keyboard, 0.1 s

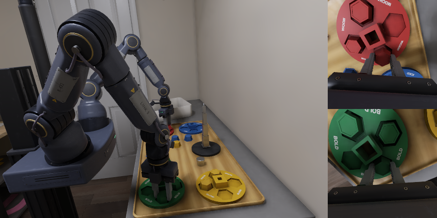R -52 456 531, 0 100 0, 92 0 -39, 35. L -20 440 1104, 1 100 0, 45 0 89, 35. Base. Camera 1289, -3 29 96, 99 10 0

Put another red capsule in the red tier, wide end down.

R> x6 L> d1 f1 i2 e1 j2 x5
